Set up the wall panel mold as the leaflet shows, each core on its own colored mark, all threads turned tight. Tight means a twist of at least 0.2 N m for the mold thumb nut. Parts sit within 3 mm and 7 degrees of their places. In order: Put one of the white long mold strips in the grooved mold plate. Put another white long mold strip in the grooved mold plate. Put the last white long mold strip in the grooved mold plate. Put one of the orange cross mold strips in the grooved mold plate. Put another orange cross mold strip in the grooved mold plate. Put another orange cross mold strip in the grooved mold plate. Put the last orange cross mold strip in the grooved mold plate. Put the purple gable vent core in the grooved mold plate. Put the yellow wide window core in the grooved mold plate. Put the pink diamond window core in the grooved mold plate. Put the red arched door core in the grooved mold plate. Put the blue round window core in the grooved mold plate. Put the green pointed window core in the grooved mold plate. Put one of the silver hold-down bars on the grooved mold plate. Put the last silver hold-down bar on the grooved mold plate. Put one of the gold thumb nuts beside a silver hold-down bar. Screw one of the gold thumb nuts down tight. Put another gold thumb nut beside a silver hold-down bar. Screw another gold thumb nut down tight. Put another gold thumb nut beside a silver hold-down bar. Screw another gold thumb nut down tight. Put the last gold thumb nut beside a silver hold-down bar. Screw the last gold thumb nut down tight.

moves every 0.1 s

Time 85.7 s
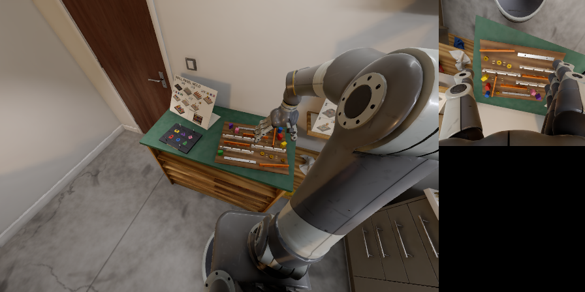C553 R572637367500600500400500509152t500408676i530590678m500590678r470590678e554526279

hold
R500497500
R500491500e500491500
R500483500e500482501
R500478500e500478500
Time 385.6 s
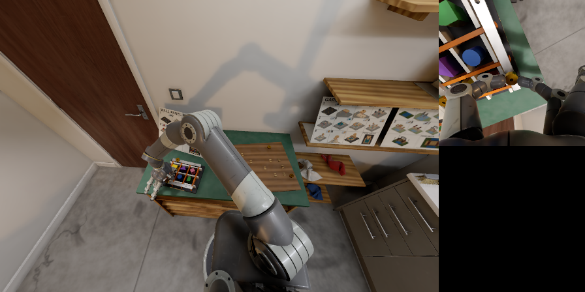C553 R420719345496600496433494426020t500477657i530626655m500520659r470626655e490580325

R500501500500550500500
R500501500500552500500
R500501500500553500500
R500501500500554500500e481492475
R500501500500555500500
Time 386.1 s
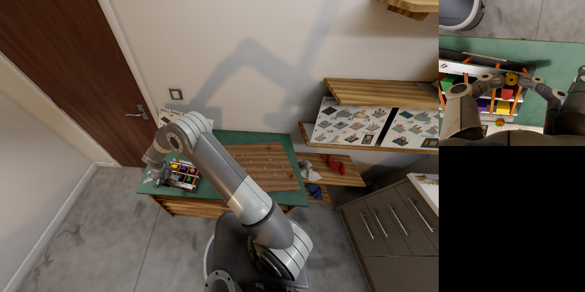C553 R420719345495600501402494518020t500477657i530626655m500520659r470626655e482575314

R500501500501554500500
R500501500501554500500
R500501500500555500500
R500501500500555500500
R500501500501554500500
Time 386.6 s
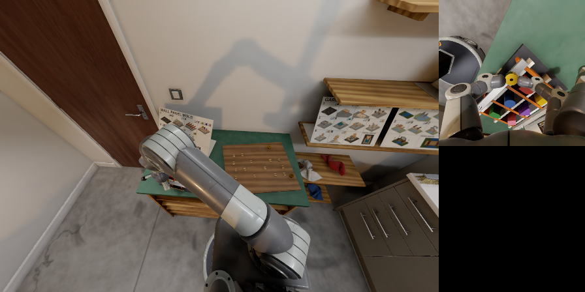C553 R421719345498600505468495595020t500477657i530626655m500520659r470626655e472575301

R500501500501554500500
R501501500500554500500
R501501500500554500500
R501501500501554499500
R500501500501555499500
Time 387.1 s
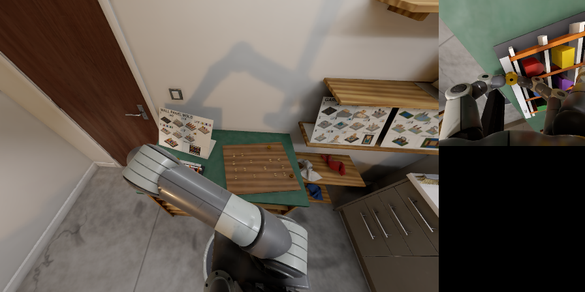C553 R421719345504600504567494574020t500477657i530626655m500520659r470626655e463580289

R500501500500555500500
R501501500500554500500
R500501500500553500500
R500501500500537500500
R500501500500515499500
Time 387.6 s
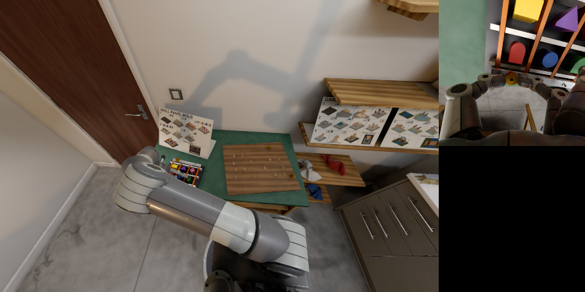C553 R421719345505600499599495488020t500477657i530626655m500520659r470626655e458586282

hold
hold
R501499500t500509496m500485493
R501497500500495500500t500502499m500496499
R501497500500475500500t500499500m500501500
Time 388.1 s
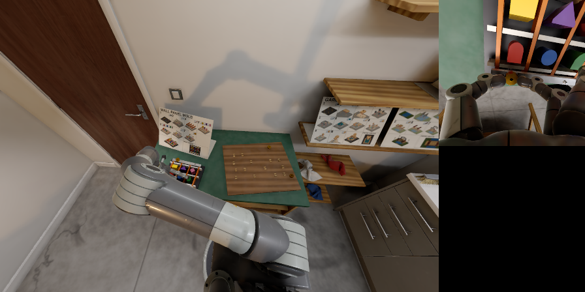C553 R421719345506600499599494488020t500476658i530626655m500520660r470626655e458586282

R501498500500454500500t500497500m500503500
R501500501500445500500t500496500m500505500
R501500500500444500500t500496500
R500499500500444500500
R500499500500444500500i500500501m500502500
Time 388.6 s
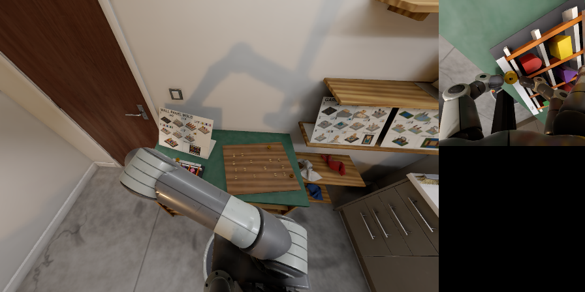C553 R421718345504600505563494577028t500473657i530626655m500524660r470626655e464579289

R500500500500444500500i500499501r500499501
R500500501500444500500
R500500500500444500500
R500499500499445500500i500503498r500499501
R501499500499445500500i500503497
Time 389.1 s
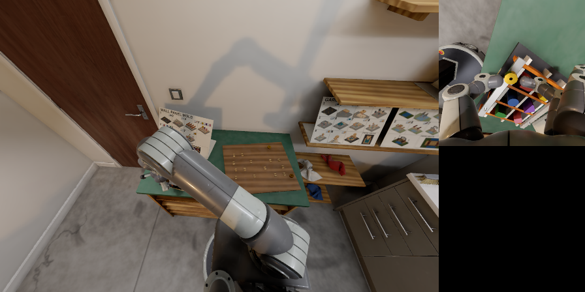C553 R421718345498600506461494592030t500472657i530622659m500525660r470625656e473574301

R501500500500444500500
R500500500500444500500
R500500500499445500500
R500500500499446500500
R500500500500447500500
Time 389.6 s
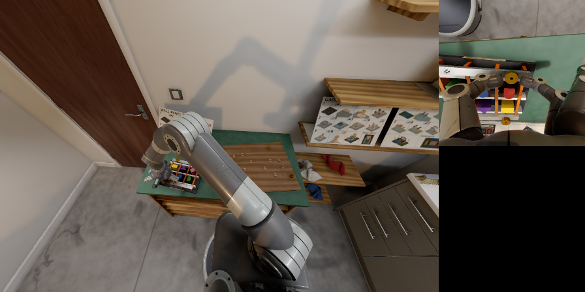C553 R421718345494600501400494508030t500472657i530625656m500525660r470625657e483575315

R501500500500448500500
R501500500499450500500
R500500500499465500500
R500500500500486500500
hold
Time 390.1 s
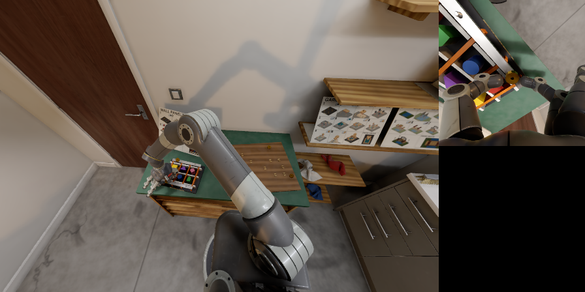C553 R421718345495600497421494440030t500472657i530625656m500525660r470625657e489579323

hold
R500504500t500502500m500499500
R500507500t500505500m500495500
R500506500500500500500
R501502500500499500500m500495500
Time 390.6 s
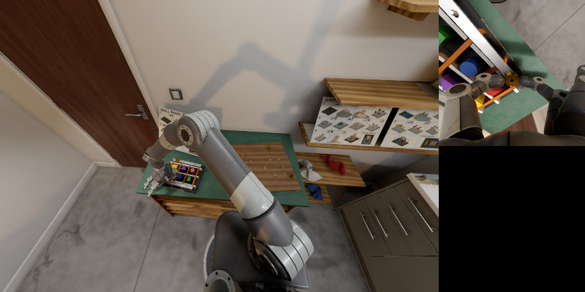C553 R421720345495600497420494440025t500475657i530625656m500523660r470625657e488580323

R501500500500500500500t500500499i500499501m500497498r500499501
R501500500500502500500t500506497i500494505m500488494r500494505
Rt500511494i500493506m500479488r500493506
Rt500512494i500493506m500478488r500492506
Rt500513494i500492506m500477488r500492506
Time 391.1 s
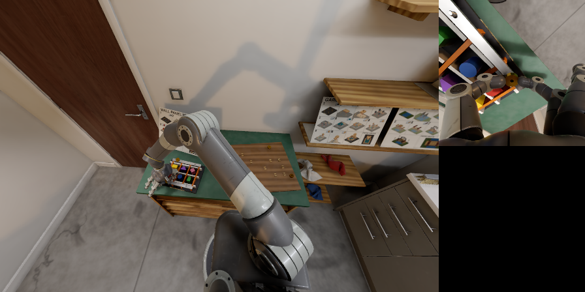C553 R421720345495600497420494441021t500476656i530619662m500521659r470618662e488580323

R501499500i500492506r500492506
Ri500508493r500508494
Rt500513494i500512491r500512491
hold
Ri500505495r500505495
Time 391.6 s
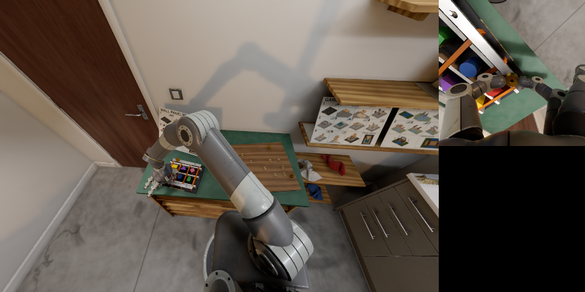C553 R421720345495600497420494441020t500477657i530624657m500521659r470623658e488580323

Ri500502498r500505496
hold
hold
hold
hold
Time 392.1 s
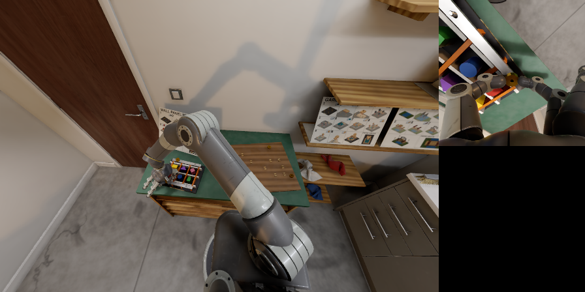C553 R421720345495600497420494441020t500477657i530626655m500521659r470627654e488580323

hold
R501499500500522500500
R501499500500544500500
R500500500500551500500
R500499500500551501500
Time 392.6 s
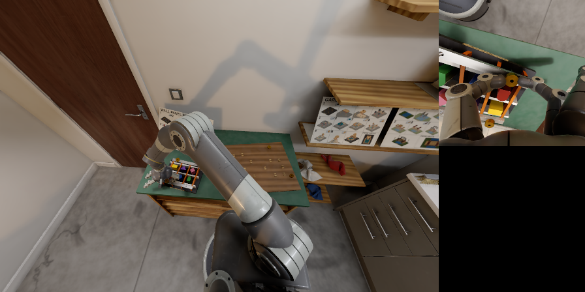C553 R421720345495600500400495499020t500477657i530626655m500521659r470627654e484578318

R500499500500551501500e483492476
R500499500500551500500
R500499500501550500500
R500499501501550500500
R500499501500550500500
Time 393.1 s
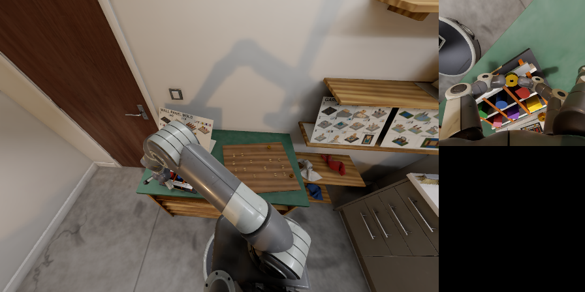C553 R421720345497600505444494583020t500477657i530626655m500520659r470628654e475575305

R500499501500550500500
R500499501500551500500
R500499501500550500500
R500499501500550500500
R500499501501550500500
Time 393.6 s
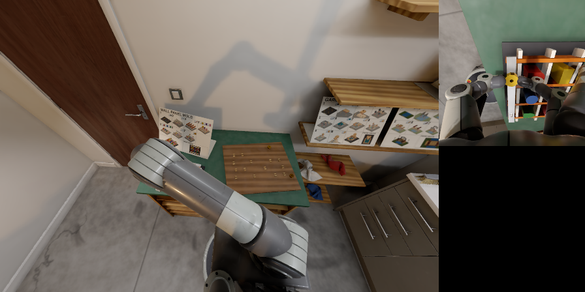C553 R421720345502600505538495592020t500477657i530626655m500520659r470628654e466578294

R501499501501550499500
R501499501500549499500
R500500501500543500500
R501499501500536500500
R501499501500534500500
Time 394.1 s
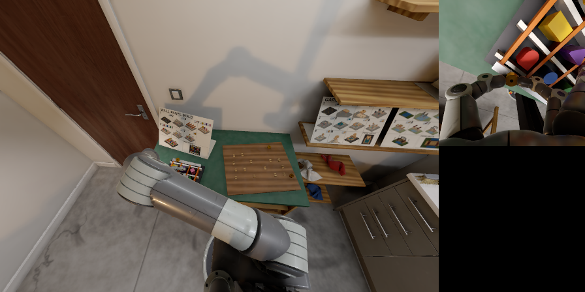C553 R421720345506600502594494533020t500477657i530626655m500520660r470628654e460584286

R501500501500533500500
R501499501500533500500
R501499501500533500500
R501499500500533500500
R501499500500531500500
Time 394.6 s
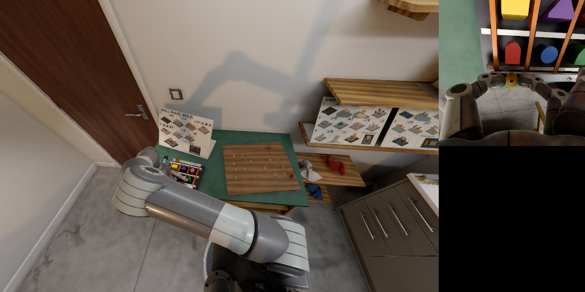C553 R421720345505600498595495470020t500477657i530626655m500520660r470628654e457588281

R501500500499519499500
hold
R501500500500501500500
hold
hold
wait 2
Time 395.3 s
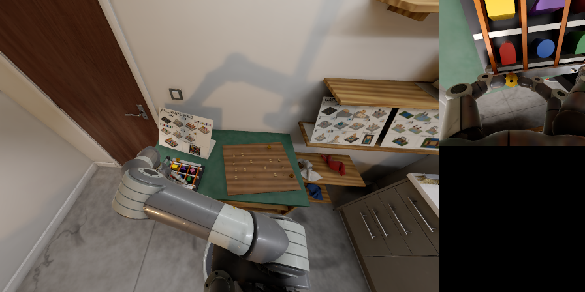C553 R421720345505600497592494460020t500477657i530626655m500520660r470628654e457589280

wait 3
R502496500t500507497m500488495r500499501
R502493500500498500500t500501500m500499500r500500499
R501493500500486500500t500499499m500501500r500500499
R501496500500474500500t500497499m500503500r500501499
R501500500500468500500t500496500m500505500
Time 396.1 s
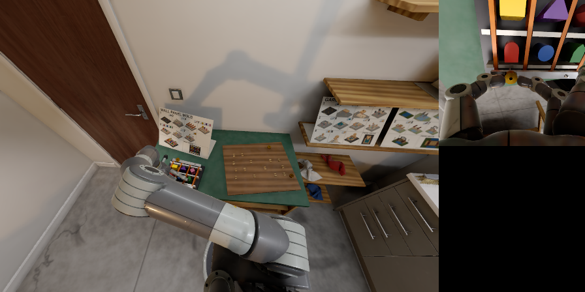C553 R421718345506600499598494480022t500475657i530626655m500521660r470625656e458586281

R500500500500469500500t500497500
R500499499500481500500m500503500r500500501
R501500499500494500500i500499501r500498502
Rr500497503
Rt500500501
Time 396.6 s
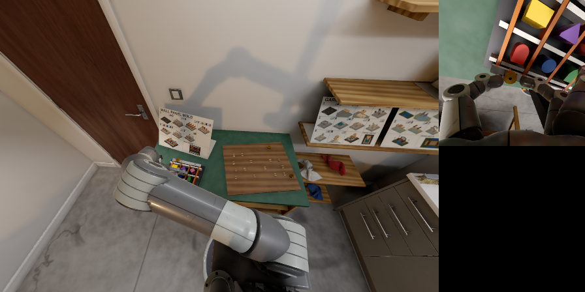C553 R422718345506600500599494511030t500472657i530625656m500525660r470626656e459584283

Ri500499501
hold
R500502500t500505500m500495500
R500505500
R500506500t500505500m500495500
R501504500500499500500t500498500m500495500
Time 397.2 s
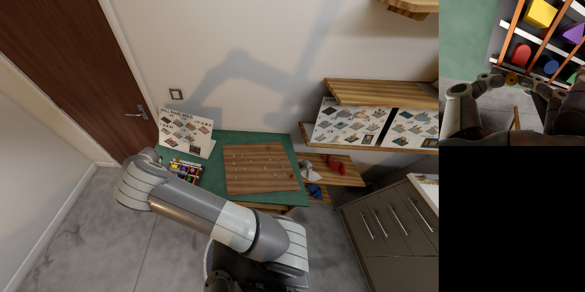C553 R421720345506600500599494510023t500475658i530625657m500521660r470625656e459585284

Rt500501499i500499501m500495498r500498502
R502502500500501500500t500507497i500494505m500487494r500494505
R501501500500502500500t500514494i500493506m500480489r500493506
R500501500t500514493i500492506m500479488r500492506
Rt500515493i500492506m500478488r500492506
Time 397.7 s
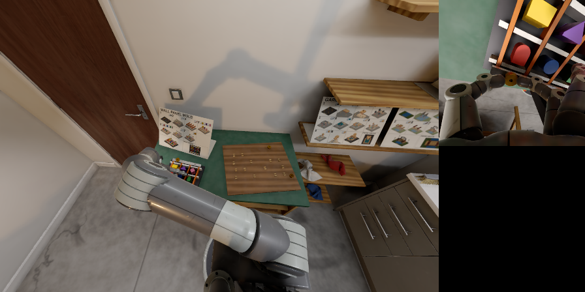C553 R421720345506600500599494510020t500475657i530617663m500519659r470617663e459585284

Rt500515493i500492506r500492506
Ri500492505r500492505
R501501500i500511491r500511491
Ri500513490r500513490
Ri500511492r500511492
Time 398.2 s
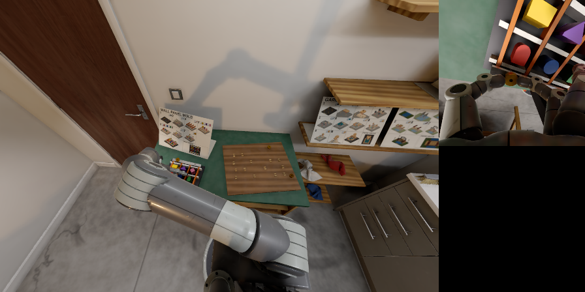C553 R421720345506600500599494510020t500476657i530622659m500519659r470622659e459585284

Ri500506495r500506495
hold
hold
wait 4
R501501500500511500500
R501501500500522500500
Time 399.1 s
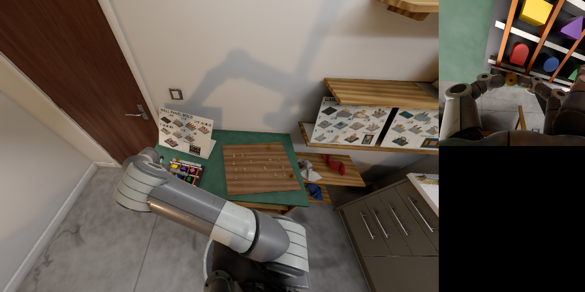C553 R421720345506600500600494499020t500475657i530625656m500519659r470626656e459586283

R501501500500526500500
R501501500500524500500
R501501500500515500500
hold
hold
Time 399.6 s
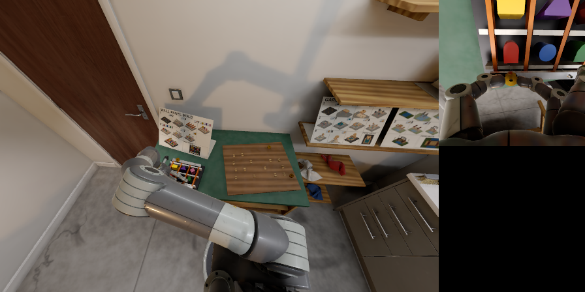C553 R421720345505600498596495472020t500475657i530625656m500519659r470626656e457587281

R501497501t500511495m500483492
R501494501500498499500t500504499m500494498
R501494501500481500500t500499500m500501500
R501497501500462500500t500498500m500502500
R501500500500454500500t500496500m500504500
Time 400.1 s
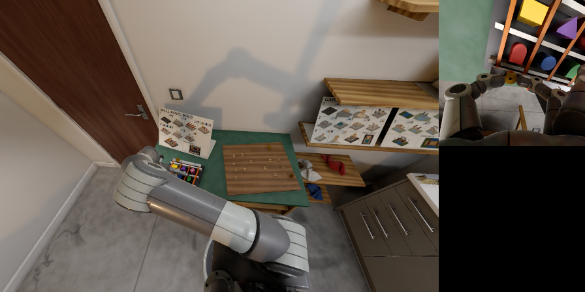C553 R421718345506600501599494512022t500474658i530625656m500520659r470626656e459585283

R500500500500452500500t500496500m500504500
R500500499500452500500m500503500
R500499500500456500500t500499500m500503500
R500499500500474500500i500500501r500499501
R500500500500492500500t500501500m500502500
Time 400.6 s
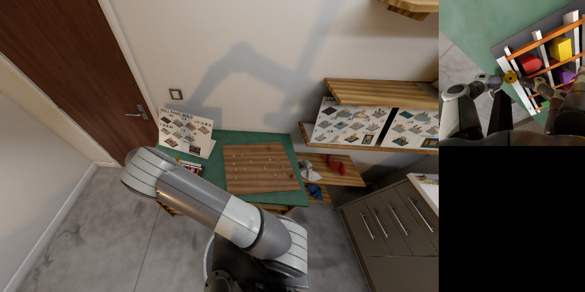C553 R421718345504600504568494573030t500471658i530626656m500524660r470625656e463579289

hold
hold
hold
hold
R500503500t500505500m500496500
R500507500
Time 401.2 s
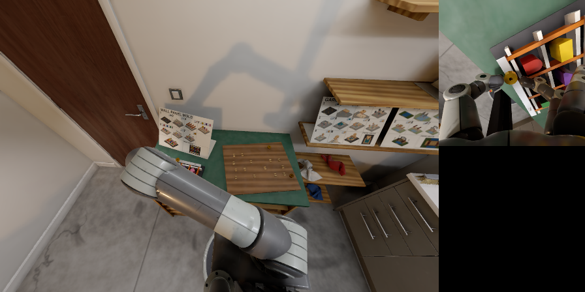C553 R421719345504600504568494573026t500474658i530624658m500524660r470625657e463580289

R501505500500499500500t500505500m500496500
Rt500499500m500496500
R501500501500501500500t500503498i500499501m500493497r500497502
R501501501500502500500t500509495i500496504m500484492r500493506
Rt500515493i500492507m500479488r500493506
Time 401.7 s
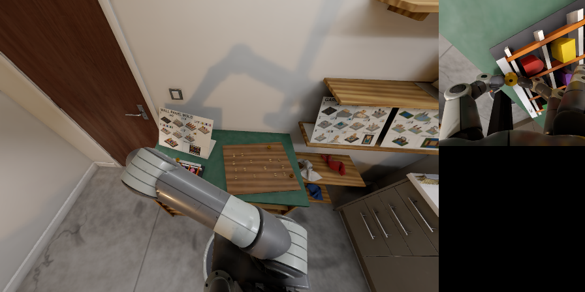C553 R421720345505600504569494573021t500475657i530622660m500520659r470621660e463581289

Ri500491507r500492506
Rt500515493i500492506m500479489r500492506
Ri500492506r500492506
Ri500508493r500508494
Rr500512490
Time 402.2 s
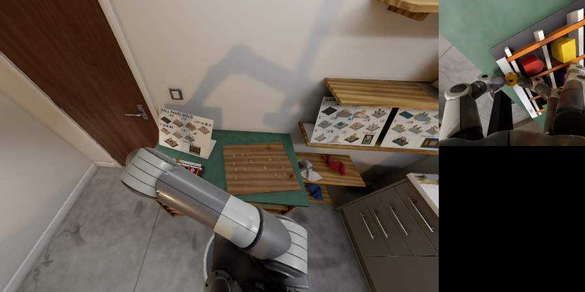C553 R421720345505600504568494573020t500476657i530616665m500520659r470616664e463581289

Ri500508494r500511491
Ri500508493r500507494
hold
hold
hold
hold
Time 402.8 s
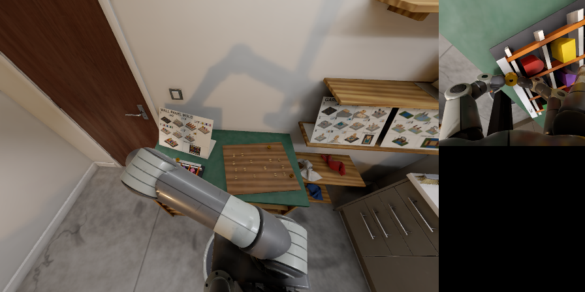C553 R421720345505600504568494573020t500476657i530626656m500520659r470626656e463581289

hold
hold
R501500500500515500500
R501500500500530500500
R501500501500535500500
R500501502500535501500
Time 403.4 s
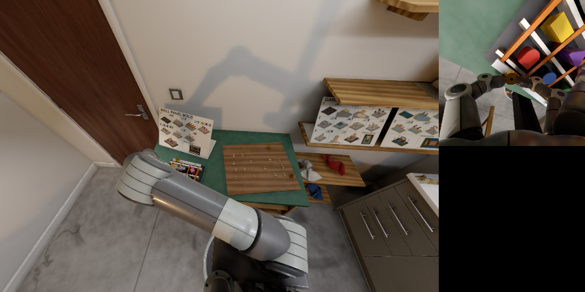C553 R422720345506600502592494539020t500476657i530626656m500519659r470626656e461583286

R500501503500535501500
R500501502500535500500
R500501502500535500500
R501501501500533500500
R501501503500521500500
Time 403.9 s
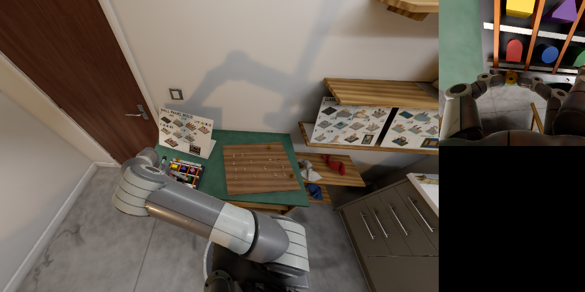C553 R421720344506600499598494480020t500476657i530626656m500519659r470626656e458587282

hold
hold
R502497505t500511495m500484492
R502494505500498501500t500504499m500494498
R502494505500482501500t500499500m500501500
